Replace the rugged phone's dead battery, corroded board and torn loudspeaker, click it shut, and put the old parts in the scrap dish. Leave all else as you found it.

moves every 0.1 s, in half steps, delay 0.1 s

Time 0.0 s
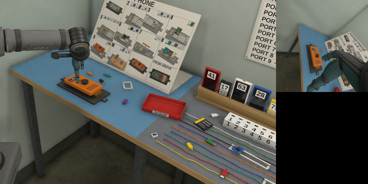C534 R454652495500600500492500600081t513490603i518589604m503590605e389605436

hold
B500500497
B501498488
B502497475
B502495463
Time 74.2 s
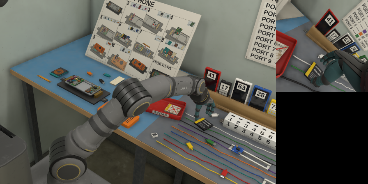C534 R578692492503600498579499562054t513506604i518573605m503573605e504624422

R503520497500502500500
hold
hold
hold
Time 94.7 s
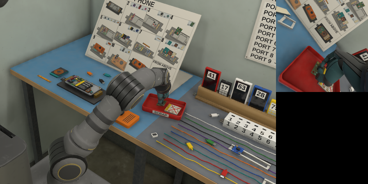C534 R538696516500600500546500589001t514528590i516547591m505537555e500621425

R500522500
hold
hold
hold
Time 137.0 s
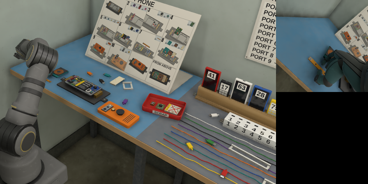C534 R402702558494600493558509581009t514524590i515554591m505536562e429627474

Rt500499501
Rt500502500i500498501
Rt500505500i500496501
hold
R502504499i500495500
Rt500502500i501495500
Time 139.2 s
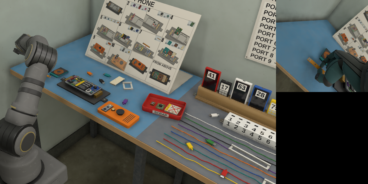C534 R403693558494600493558509581001t515528591i516545591m505537555e429624471

R553440486e523476465
R575452481e531476459
R596470479e537476454
R612484473e538478451
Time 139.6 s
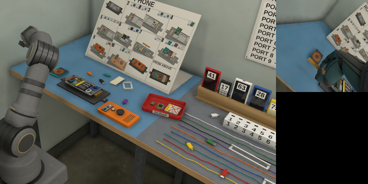C534 R414685555494600493558509581001t515528591i516545591m505538554e433620464

R621494471e538480448
R627498469e536484450
R624500469e535490454
R620498470
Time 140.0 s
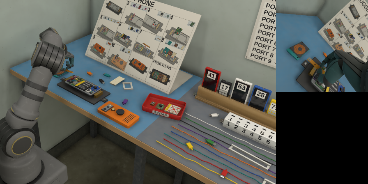C534 R435684551494600493558509581001t515528591i516545591m505538554e440617456

R609500473
R595500477
R576506482
R557518487
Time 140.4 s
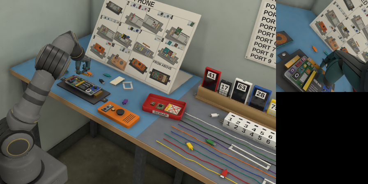C534 R452684546494600493558509581001t515528591i516545591m505538554e444617451

R536526491
R519530495
R507524497
R502514499
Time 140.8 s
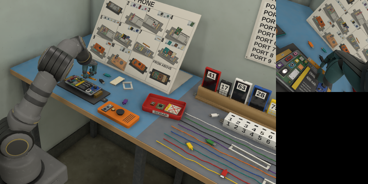C534 R457689545494600493558509581001t515528591i516545591m505538554e446617450

hold
hold
hold
R503504500502498499500
R503508500500496497500
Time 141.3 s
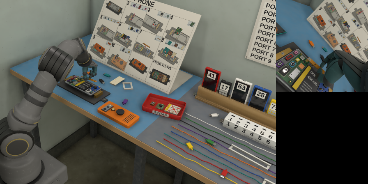C534 R457690545494600493558509581001t515528591i516545591m505538554e446618451

R503510500
R500510500
R500510500
R500512500
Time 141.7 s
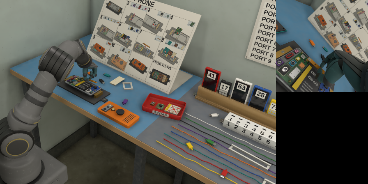C534 R457692545496600493557508582001t515528591i516545591m505538554e446618451

R502512499
R502510499
R502506499
hold
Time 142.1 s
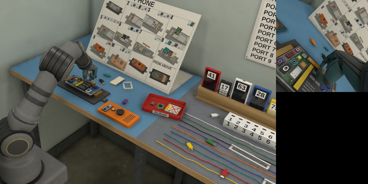C534 R457693545496600493557508582001t515528591i516545591m505538554e446618452

hold
hold
Rt499502499i500498499
Rt501500500i500499500
Rt500499500i500501500
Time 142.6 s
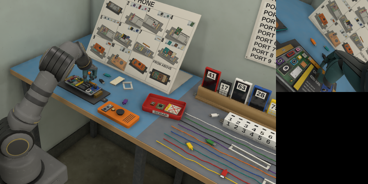C534 R457694545496600493557508582001t515528591i516545591m505538554e446618452

Rt500498500i500502500
Rt500497500i500503500
Ri499506500m500499502
Rt499500500m500500505
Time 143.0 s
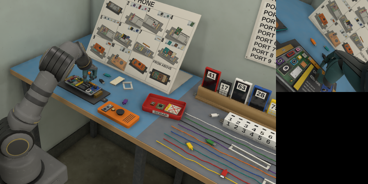C534 R457694545496600493557508582004t515525591i516547591m505538554e446618452

Ri499504500m500499506
Rm500500505
Rt500501500m500499503
R500498500504500499500m500500502
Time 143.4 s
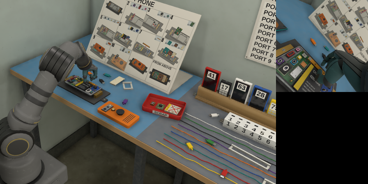C534 R457694545496600493557508582006t514526591i515552592m505537560e446618452

R499496498512502493500e487486487
R499494496515502490500
Rm500500501
hold
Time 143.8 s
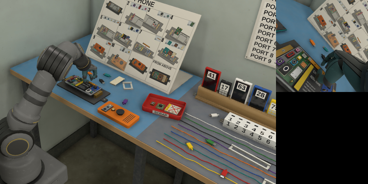C534 R457693545499600499558501582005t515526591i515553592m505536562e444616450

hold
R500500500
hold
Rt500502500i500497500
Rt500504500i501495500
Rt500504500
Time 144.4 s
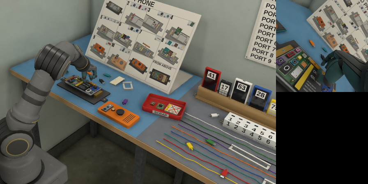C534 R457693545500600500558500582004t515527591i515551592m505536562e444616450

Rt500503500i501495500
Rt500503500i500495500
Rt500503500i500495500
Rt500504500
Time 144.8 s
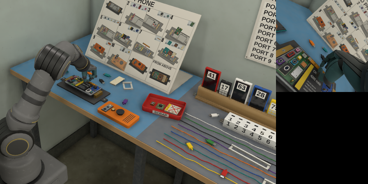C534 R457693545500600500558500582000t515531591i516545592m505536562e444616450

Rt500504500
Rt500504499i500498499
Rt501504497i501494497m500500499
Rt501502498i501496498m500500497
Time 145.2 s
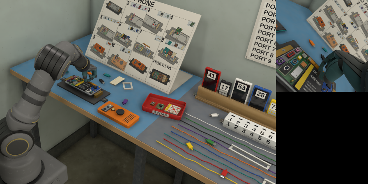C534 R457693545500600500558500582000t515534591i516543592m505536562e444616450

hold
Rt500502499m500500497
R502504499
R502510499m500501498
R500514500t500501499i500498498
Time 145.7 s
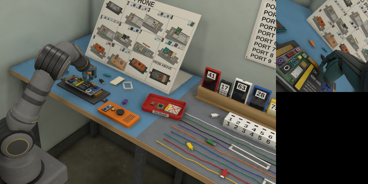C534 R457694545500600500558500582000t515534590i516542592m505536558e444616450

R500514500
R500518500t501505498i501495498
R502520499t502512494i502489494
R500520500t503518489i503484489m500500498
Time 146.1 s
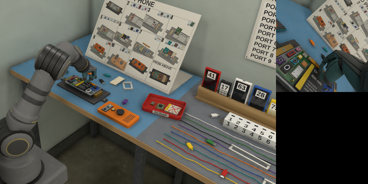C534 R457694545500600501558499582000t514534589i517542590m505537557e444616450

Ri503484488
R502518499m500500498
Rm500500498
Rm500500498
hold
Rm500501499
hold
R502512499
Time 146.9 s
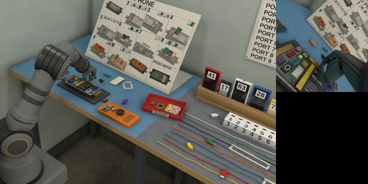C534 R457694545500600501558499582000t514534589i517542590m505538553e444616450

R502502499
R500484500
R497462503
R486440511m500500499
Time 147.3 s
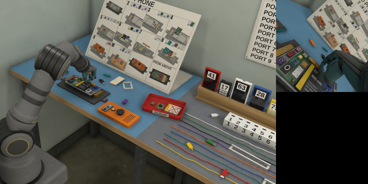C534 R457692545500600500558500582000t514534590i516542591m505538553e443616450

R470434520499500498500t504518488
R449444536
R428462551500500497500
R413480561e488524558
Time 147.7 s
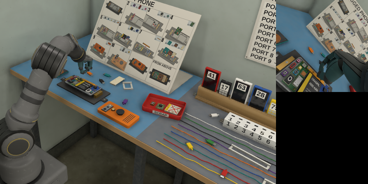C534 R449682551501600500558500582000t514535590i516542591m505538552e441615452

R403490568500500497500
R400496571t503514491i503487490m500500498
R397500570500500497500t502509494i502492494
R402508567t501504497i501496497m500501498
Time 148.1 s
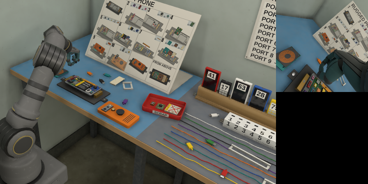C534 R432681563502600499558499582000t514535590i516542591m505538551e437621465

R413518561500500497500t501500499i501500499m500501500
R429534550m500499503
R449550536m500498504
R470554520m500498505
